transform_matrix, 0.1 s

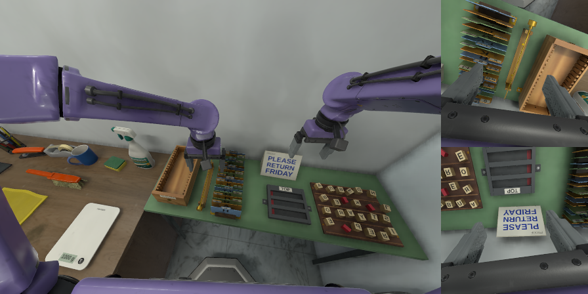R 452 -276 257, 0 0 -100, 2 100 0, 94. L 420 59 212, 0 0 -100, 0 100 0, 94. Base. Head 2 47. Camera 130 2 630, 68 2 -74, 3 -100 0
right matrix: -1.000 0.015 0.001 0.452 0.015 1.000 0.000 -0.276 -0.001 0.000 -1.000 0.257; gripper: 0.094
left matrix: -1.000 0.000 0.000 0.420 0.000 1.000 0.000 0.059 0.000 0.000 -1.000 0.212; gripper: 0.094
base: 0.000 0.000 0.000
head: 0.031 0.827

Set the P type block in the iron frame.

right matrix: -0.957 0.290 -0.017 0.447 0.290 0.957 0.002 -0.300 0.016 -0.003 -1.000 0.252
